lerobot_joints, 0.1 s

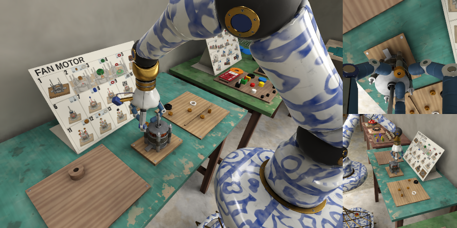R joints -60 42 -52 104 41 54 34, 485 174 100, 0 0 -100, 72 -70 0, 32, tips 0 -24 133, 21 12 133, -21 13 132. Torso joints 511. Base. Camera 65 449 542, 58 -54 -62, -63 -77 8
{"j1.pos": -60.1, "j2.pos": 41.9, "j3.pos": -51.7, "j4.pos": 104.4, "j5.pos": 40.7, "j6.pos": 54.0, "j7.pos": 34.4, "grip.pos": 23, "thumb_x.pos": 0.0, "thumb_y.pos": -23.9, "thumb_z.pos": 132.5, "index_x.pos": 21.1, "index_y.pos": 12.1, "index_z.pos": 132.6, "middle_x.pos": -20.6, "middle_y.pos": 12.6, "middle_z.pos": 132.5, "t1.pos": 511.1, "forward.pos": 0.0, "left.pos": 0.0, "turn_left.pos": 0.0}

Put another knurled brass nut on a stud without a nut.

{"j1.pos": -60.5, "j2.pos": 39.1, "j3.pos": -53.5, "j4.pos": 103.3, "j5.pos": 37.6, "j6.pos": 56.9, "j7.pos": 34.2, "grip.pos": 23, "thumb_x.pos": 0.0, "thumb_y.pos": -23.8, "thumb_z.pos": 132.6, "index_x.pos": 21.2, "index_y.pos": 12.3, "index_z.pos": 132.7, "middle_x.pos": -20.5, "middle_y.pos": 12.5, "middle_z.pos": 132.5, "t1.pos": 511.1, "forward.pos": 0.1, "left.pos": 0.1, "turn_left.pos": 0.0}
